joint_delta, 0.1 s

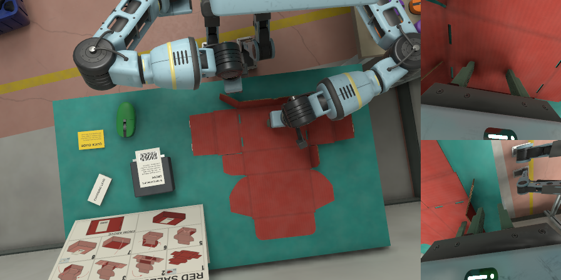R joints 149 38 -96 131 -71 75 2, 369 -90 896, 2 17 -98, -100 2 -1, 30. L joints 135 21 -100 98 -82 82 -106, 509 55 815, 1 0 -100, -3 -100 0, 71. Torso joints 272. Base. Camera 603 -208 1869, -6 2 -100, 13 99 1

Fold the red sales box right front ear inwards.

R497499497499495500499500 L486501491499490486498499 B500500500
